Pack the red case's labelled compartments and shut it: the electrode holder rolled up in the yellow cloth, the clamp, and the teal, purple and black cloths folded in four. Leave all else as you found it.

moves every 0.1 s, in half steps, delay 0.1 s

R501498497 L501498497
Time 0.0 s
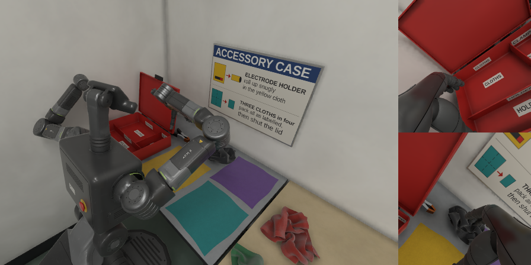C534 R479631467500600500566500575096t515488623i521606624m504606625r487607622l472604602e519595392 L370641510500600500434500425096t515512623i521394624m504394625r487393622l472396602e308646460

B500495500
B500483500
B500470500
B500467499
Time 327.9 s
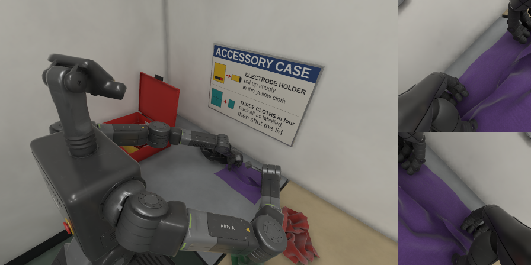C534 R589687414500600500556500583047t515514624i521576626m504578625r487573622l472575609e548632320 L556687448501600500417501444045t515483625i521423626m504424625r488429622l472427609e459622425

Ri500503500 Lt500504500l500493500
Rt500501500i500503500m500501500 Li500496500
Rm500501500 Lt500504500i500496500
hold
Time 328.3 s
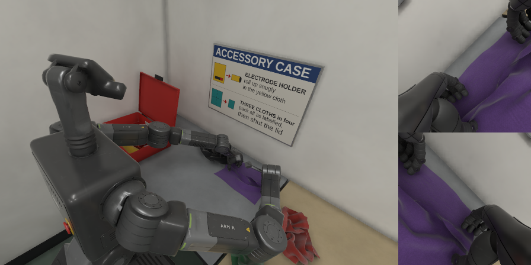C534 R589687414500600500556500583050t515514624i521579625m504579625r487579622l472581609e548632320 L556687448501600500417501444050t515486624i521421625m504420625r488419622l472417610e459622425

Rt500502500i500499500r500497500l500497500 Lt500501500i499498500m500501501r500502500l500502500
Rt501509499i500496499m500498500r500494500l500494500 Lt500498500i499500500m500500501r500504500
Rt501516498i500492499m500496500l500495500 L496504500t500493500i500504500m500501500r500506500l500506500
Rt502520497i500491499m500495499 L496506500t501488499i500506500m500502500
Rt501518497i500492499m500494499r500497500l500498500 Lt501485498i500508499m500503499
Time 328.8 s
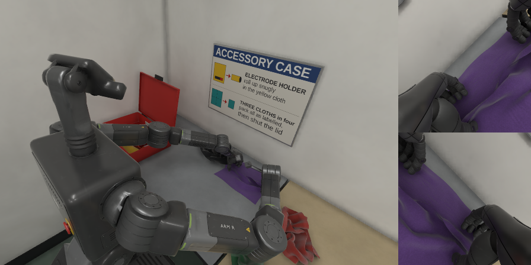C534 R589687414500600500556500583038t515523623i521574625m504577625r487574622l472576609e548632320 L556687448501600500417501444048t515484624i521422625m504421625r488424622l472422610e458622425

Rt501509498i500494499m500494499r500496500l500496500 L496504500t501482496i500510498m500505499r500502500l500503500
Rt500500501i500496500m500496500r500495500l500495500 Lt501490498i500509499m500505500r500504500l500504500
R498504497t499495502i500499501m500497501r500495500l500495500 Lt500498500i500506500r500505500l500504500
R497506495t499494502l500496500 Lt500504502i500502501m500503501r500505500l501504500
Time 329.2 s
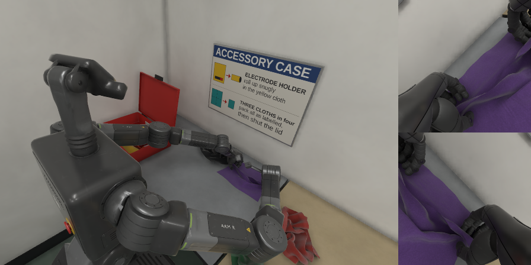C534 R590688414501600501556499583020t516535621i521568624m504572624r487570622l472572609e548632320 L557687448501600500417501444026t516467621i521429624m504425624r488427622l472426610e458622425

Rr500497500l500496500 L493504500t499505502r500504500l501504500
Rt499496501m500498500r500497500 Lt500504501m500502500
R498508497t500496501 Li500502500m500502500r500503500l500503500
Rt500496501r500499500 Lr500502500
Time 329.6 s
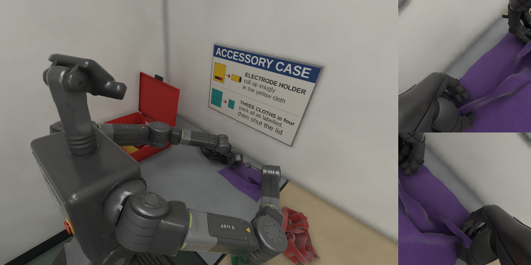C534 R590687414501600501556498583024t516531623i521568625m504571625r487565622l472567609e548632320 L556687448501600500417501444029t515472623i521429625m504427625r488433622l473431610e458622425

Rt499494501i500502500m499500500r500503500l500503500 Lt500504501i500501500m500501500r500498500l500498500
Rt499491502i500504501m500502501r500507500l500507500 Lt499507501i500498500m500498500r500493500l500494500
Rt499490502i500505501m500503501r500509500l501508500 Lt499508501i500497500m500497500r500492500l500492500
Rt500489502i500505501 Lt500508501i500496500
Rt500489501i501505500 Lt500508500
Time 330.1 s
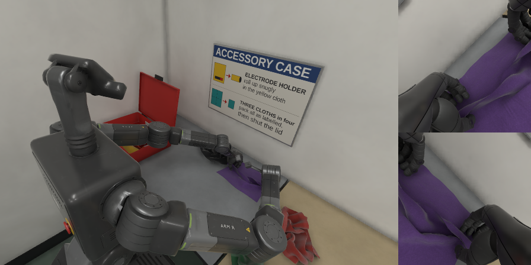C534 R590687414501600501556499583028t515528623i521570625m504572625r487572622l472574609e548632320 L556687448501600500417501444033t515476624i521428625m504427625r488427622l473425610e458622425

Rt500488501m499502500l500501500 Lt500508500i499497500
Rt500488501 Lt500508501m500499501
R497508495t500492501m499501500r500499500 Lt500502501r500502500l500502500
Rt500501501i500498500m500499500r500494500l500495500 Lt501493500i500503500m500501500r500505500l500505500
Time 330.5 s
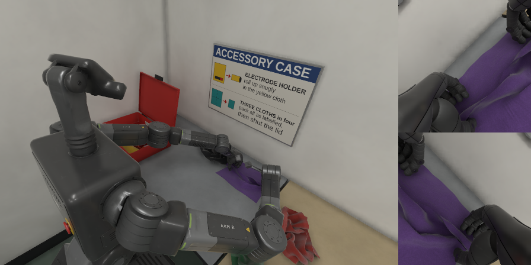C534 R590687414501600501556499583035t515523624i521574625m504573625r487574622l473575609e548632320 L556687448501600500417501444040t515481624i521427625m504426625r488426622l473424610e458622425

Rt501510499i499494499m500497499 Lt501485497i500508499m500503499
Rt501517497i499490499m501495499 Lt501479495i500511498m500505498
R499506498t501519495i499491498m500494499r500498500l500498500 Lt501481495i500509498m500505499r500502500l500502500
Ri500493499r500498500l500497500 L497502499t501490498i500507499m500504500r500503500l500503500
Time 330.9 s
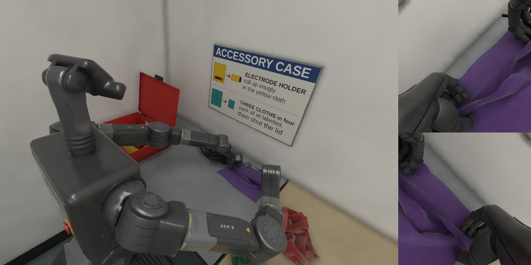C534 R589687413500600500556500583027t516528623i521569625m504570624r487568622l473571609e548632320 L556687448501600500417501444023t516468622i521431624m504429624r488430622l472428610e459622425

Rt500505499m500496500r500496500l500496500 L496502500t500499501r500504500l500504500
R495504496t500496502i500499501r500496500l500496500 Lt499505503i500501501r500504500l500504500
Rt499493503i500501501m500499501r500496500l500497500 L495504499t499507503m500501501r500504500l500504500
R497506495t499493503r500497500l500497500 Lt499506502m500501501r500503500l500503500
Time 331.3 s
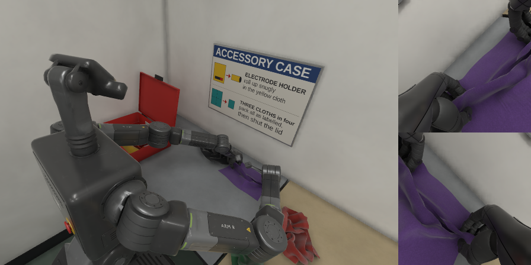C534 R590688414501600501556499583009t516540621i521564624m504566624r487565622l472567609e548632320 L556687448501600500417501444012t516461621i521436624m504432624r488434622l472432610e458622425

R498508497m500499501l500497500 Lt500505501r500503500l500503500
Rt500496501r500498500 Lt500504501i500499501m500501501
Rr500499500
Rt500495501i500502500m500501500r500502500l500502500 Lt500504501i500498501r500498500l500498500
Rt499492502i500503501r500505500l500505500 Lt500506501i500496500m500499500r500495500l500495500
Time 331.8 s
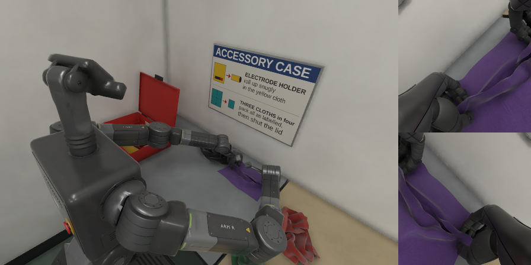C534 R590687414501600501556498583015t516535623i521564625m504565625r487562622l472563609e548632320 L556687448501600500417501444018t515468623i521437625m504433625r488438622l472436610e459622425

Rt499491502m500503501r500506500l500507500 Lt500507501i500495500r500493500l500493500
Rt499490502i500503501r500505500 Lt500507501i500495501
Rt499489502 L495504499t500508501i500496501m500498501
Rt500491502i501501501m500500501r500499500l500499500 Lt500504501r500502500l500502500
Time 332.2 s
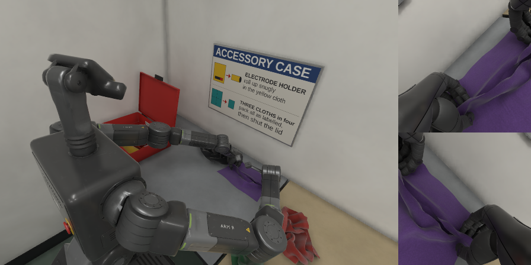C534 R590687414501600501556499583019t515532623i521566625m504566625r487568622l472570609e548632320 L556687448501600500417501444024t515472624i521433625m504432625r488431622l472429610e459622425

R498508497t500491502 Lt500497500i501500500m500501500r500505499l500505500
Rt500491502 Lt501490498i500503499m500502499
Ri500501500 Lt501484496i500506498m500504499
Rt500496501i500498500m500499500r500497500l500497500 Lt501483495i499508498m500504499
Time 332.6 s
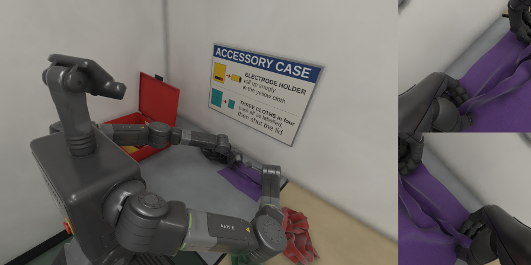C534 R590687414501600501556499583021t515529624i521565626m504566626r487566622l472569609e548632320 L556687448501600500417501444015t516464622i521435624m504434624r488436621l472434610e459622425

R495508496t500503499i500496499m500498499r500493500l500492500 Lt501488496
Rt501509498i500493498m500497499 Li500505499m500503500r500502500l500502500
Rt501511497i499493498m500496499 L495502499t500498500
R498506497 L495504499t500500501i500502500r500502500l500502500
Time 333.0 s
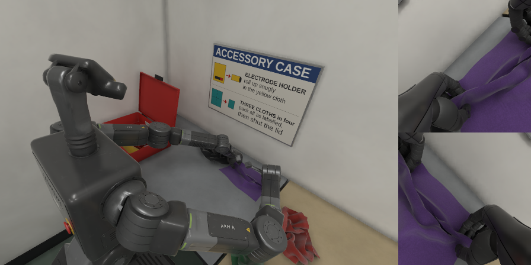C534 R589687414501600500556499583011t515535623i521559624m504563625r487560622l472561609e548632320 L556687448501600500417501444002t517455619i521440623m504437624r488438621l472436610e459622425

Rt500505499r500499500 Lt500502501r500502500l500502500
Rt500499500i500499500r500498500l500499500 Lt499505502i500500501m500500501
R498506497t500497501i500500501 Lt499506502i500498501r500502500l500502500
Ri500501501m500500501l500498500 Lt499506502
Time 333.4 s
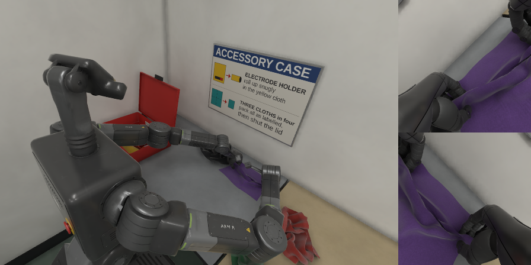C534 R590688414501600501556499583008t516537622i521558624m504562624r487558622l472560609e548632320 L556687448501600500417501444006t516459622i521440624m504437624r488440621l472438610e459622425

Rt499496502m500501501 Lt500505502i500497501
R498508497t500500501i501500500m500499500r500499500 Lt500501501i500499501
Lt500497499i500500501m500501500
Rt500503500i500498500m500498500r500498500l500499500 Lt501494498i500502500m500502500r500501500
Rt500508498i499495499m500497500 Lt501487495i500506498m500504499l501501500
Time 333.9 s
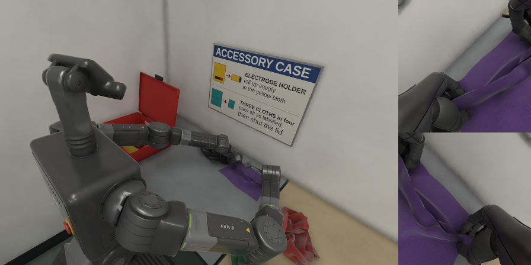C534 R590687414501600501556499583008t516537623i521558625m504561625r487557622l472559609e548632320 L556687448501600500417501444007t515461622i521440624m504437624r488441621l472439610e459622425

Rt501513496i499492498m500495499 Lt501488496i500506498m500504499
R498508497t501515494i499491497m500495498r500498500l501498500 Li500506498r500501500
Rt501514495i500491497m500495498 L495506499t501492497m500502500l500501500
R498506497498500501500 Lt501492497i500507498m500502500r500501500
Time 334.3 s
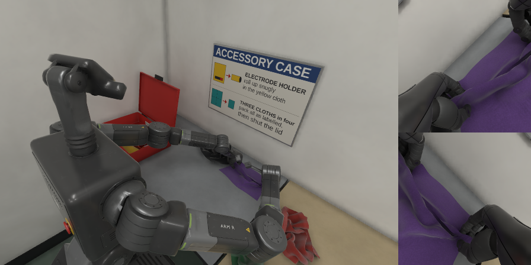C534 R590687414501600501556499583003t516540622i521557625m504559625r487555622l472557609e548632320 L556687448501600500417501444000t516455621i521441624m504441623r488442621l473440610e459622425

Rr500499500l500499500 L495504499l500501500
R496508498t501514495i499490497m500495499r500499500l500499500 Lt501491497r500501500l500501500
R496508498 Li499508498l500501500
Rm500494498r500499500l500499500 Lm500502499r500501500l500501500
Rt502515494i499489496r500498500l500498500 Lt501491496i499509497r500501500l500501500
